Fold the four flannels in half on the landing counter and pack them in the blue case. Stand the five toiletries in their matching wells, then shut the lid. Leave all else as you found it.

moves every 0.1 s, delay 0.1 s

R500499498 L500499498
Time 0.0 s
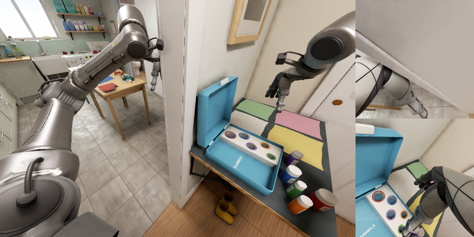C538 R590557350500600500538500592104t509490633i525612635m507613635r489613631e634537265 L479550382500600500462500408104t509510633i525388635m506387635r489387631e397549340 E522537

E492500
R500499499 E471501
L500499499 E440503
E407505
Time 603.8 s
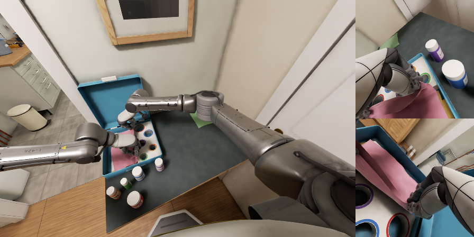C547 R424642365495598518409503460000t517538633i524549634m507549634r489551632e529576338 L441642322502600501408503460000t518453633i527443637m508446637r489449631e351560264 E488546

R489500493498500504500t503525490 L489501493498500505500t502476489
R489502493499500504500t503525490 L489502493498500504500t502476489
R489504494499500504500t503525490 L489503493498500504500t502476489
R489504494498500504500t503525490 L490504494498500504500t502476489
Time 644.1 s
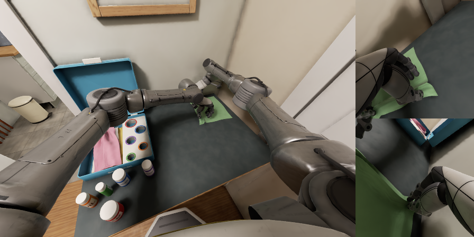C547 R527633421491599513405495470000t517541634i525553635m506552636r489551632e567567341 L538629376502600500404502474034t514475634i525424635m506424636r488424632e442563320 E488546

Rt501514495 L501510499500502499500
Rt501514496 L501508499500502499500
Rt501514496 L500506500
Rt501514495 L500505499500501500500
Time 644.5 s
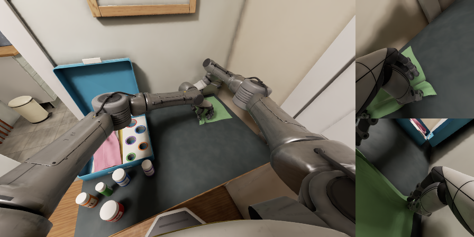C547 R527633421491599513405495470000t517541634i525553635m506552636r489551632e567567341 L539634377503600500403503477034t514475634i525424635m506424636r488424632e444567319 E488546

Rt501513495 L499503498500501500500
Rt501513495 L499500498
Rt501514495
Rt501514496
Rt501514496
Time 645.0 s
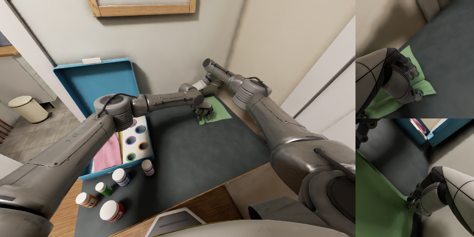C547 R527633421491599513405495470000t517541634i525553635m506552636r489551632e567567341 L539635377503600500402503478034t514474634i525424635m506424636r488424632e445568319 E488546

Rt501514495
Rt501514495
Rt501513495 L499498498
Rt501514495
Rt501514495
Rt501514495
Rt501514495
Rt501514495 L499499498
Rt501514495 L499500498
Rt501514495 L499502498
Rt501514495 L499503498
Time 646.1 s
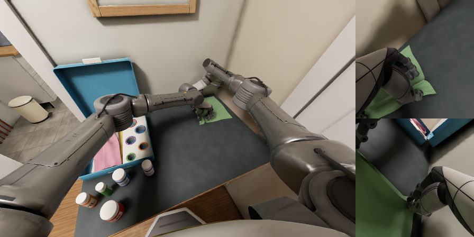C547 R527633421491599513405495470000t517541634i525553635m506552636r489551632e567567341 L539635377503600500402503478034t514474634i525424635m506424636r488424632e445568319 E488546

Rt501514495 L499503498
Rt501514495 L499503498
Rt501514496
Rt501514496
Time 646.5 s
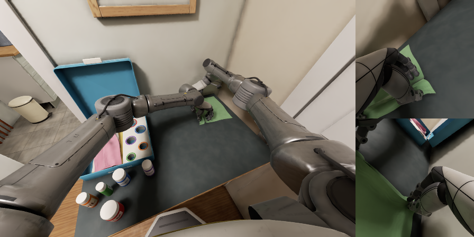C547 R527633421491599513405495470000t517541634i525553635m506552636r489551632e567567342 L539636377503600500402503478034t515474634i525424635m506424636r488424632e446569319 E488546

Rt501514495
Rt501513495 Lt500498500m500501499r500502500
Rt501513495 Lt500493499i500502500m500503499r500505500
Rt501514495 Lt501489498i500505499m500504499
Rt501514496 Lt500501500i500500501m500499500r500498500
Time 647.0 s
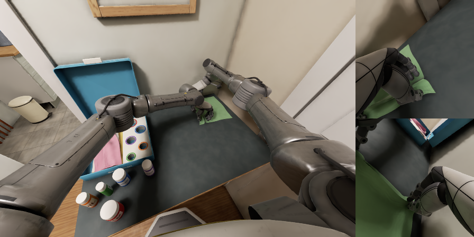C547 R527633421491599513405495470000t517540634i525553635m506552636r489551632e567567342 L539636377502600500402502478031t515473634i525425635m506426635r488427632e446569319 E488546

Rt501514496 Li500498501
Rt501514495 Lt500502501m500497501
Rt501514495
Rt501513495 Lt500501501
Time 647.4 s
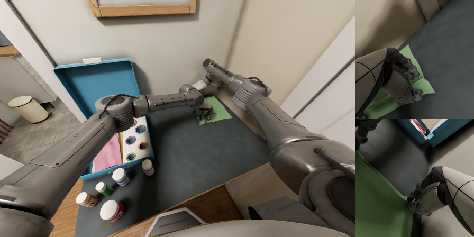C547 R527633421491599513405495470000t517541634i525553635m506552636r489551632e567567342 L539636377502600500402502478033t514474634i524425635m506424635r488424632e446569319 E488546

Rt501514495
Rt501514495 Lt500498500i500502500m500502500r500502500
Rt501514495 Lt501495500i500505500m500505500r500506500
Rt501514495 Li500506500m500505500
Rt501514495 Lt501495500i500506500m500505500r500506500
Rt501514495 Lt500499500i500506500m500505500r500506500
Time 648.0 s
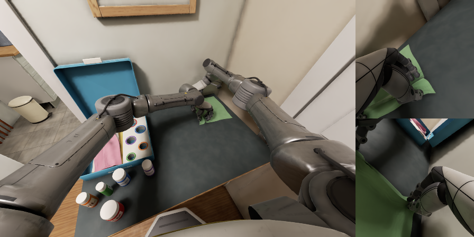C547 R527633422491599513405495470000t517541634i525553635m506552636r489551632e567567342 L539636377502600500402502478028t515473634i525429636m506428636r488429632e446569319 E488546

Rt501514495 Li500506500m500505500r500506500
Rt501514495 Li500506500m500506500r500506500
Rt501514495 Li500506500m500506500r500506500
Rt501514495 Lt500499500i500507500m500506500r500506500
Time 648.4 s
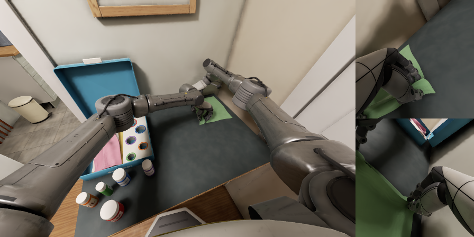C547 R527633422491599513405495470000t517541634i525553635m506552636r489551632e567567342 L539636377502600500402502478022t515474635i525436636m506435636r488436632e446569319 E488546

Rt501514496 Li500508499m500506500r500506500
Rt501514496 Li500509499m500506500r500506500
Rt501514495 Li500503499m500506500r500506499
Rt501513495 Lm500506499
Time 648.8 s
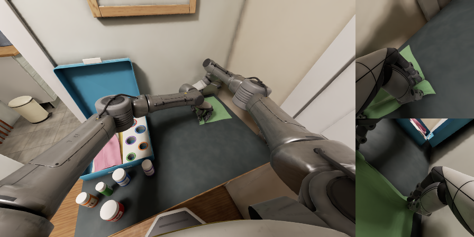C547 R527633422491599513405495470000t517541634i525553635m506552636r489551632e567567342 L539636377503600500402503478015t514474635i525443636m506442636r488444632e446569319 E488546

Rt501513495 Lt501491499i499505499m500502499
Rt501514495 Lt502480495i498511496m500503497
Rt501514496 Lt503470491i496516494m500506496
Rt501514496 Lt504468489i496514494m499507497
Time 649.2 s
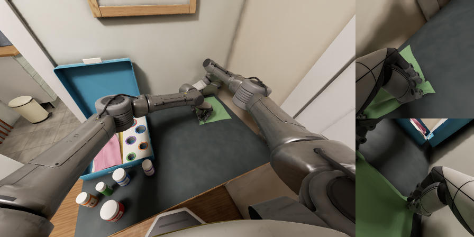C547 R527633422491599513405495470000t517540634i525553635m506552636r489551632e567567342 L539636377502600500402502478006t515471634i524449634m506447634r488448631e446569319 E488546

Rt501514495 Lt502477491
Rt501514495 Lt502477491i497512494m500504499
Rt501513495 Lt502477491m500505498
Rt501514495 Lt502476491i496510495
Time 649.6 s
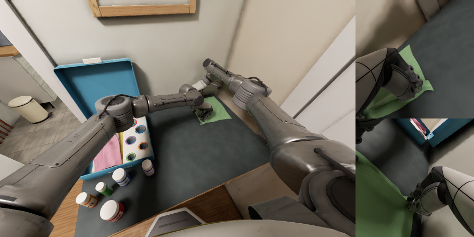C547 R527633421491599513405495470000t517541634i525553635m506552636r489551632e567567342 L539636377503600500402503478000t517461632i525453633m506453632r488448631e446569319 E488546

Rt501514495 Lt502476491
Rt501514495 Lt502476490i496512494
Rt501514495 Lt502476490
Rt501514495 Lt502476490
Rt501514495 Lt502476490
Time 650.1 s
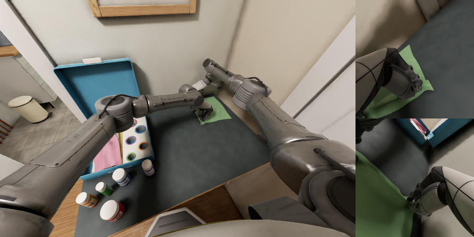C547 R527633421491599513405495470000t517541634i525553635m506552636r489551632e567567342 L539636377503600500402503478000t517460633i525452633m506454632r488448631e446569319 E488546

Rt501514495 Lt502476490i495511494
Rt501514495 L500501498t502476490
Rt501514495 L500499498t502476490
Rt501514495 L500496498t502477490
Rt501514495 L500493498t502477490
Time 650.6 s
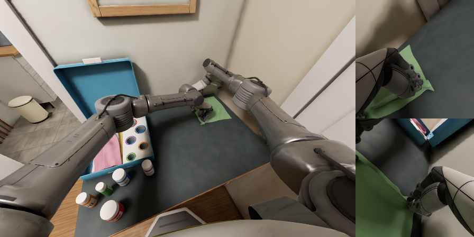C547 R527633421491599513405495470000t517541634i525553635m506552636r489551632e567567341 L539636377503600500402503478000t517458632i526452634m506453633r488448631e446569319 E488546

Rt501514495 L499491498t502478490i494512494m500504498
Rt501514495 L498490498t502478491
Rt501514495 L499492498t502478491
Rt501514495 Lt502478491
